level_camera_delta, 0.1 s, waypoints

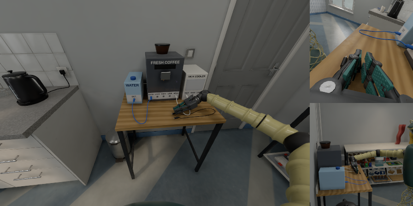R 161 494 608, -88 41 -22, -24 0 97, 12. Camera 536, 0 58 82, 100 0 0

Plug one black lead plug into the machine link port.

R502460513500521500488
